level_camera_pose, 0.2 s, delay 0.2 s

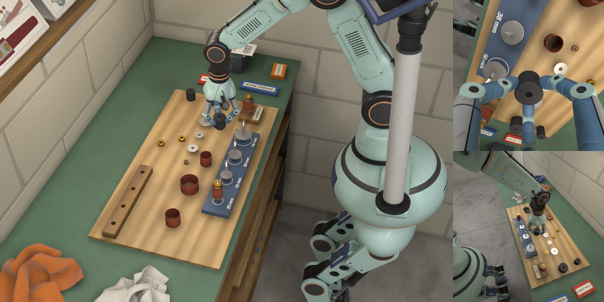R -21 1118 1316, 0 100 0, -95 0 31, 32, tips 0 -24 146, 21 12 146, -21 12 146. Base. Camera 1268, 0 69 72, 100 0 0
R495780579500600500405500531032t500500500i500500500m500500500 B500500500

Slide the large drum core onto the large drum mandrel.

R505774569501600500405501531017t500510496i486493494m514492494
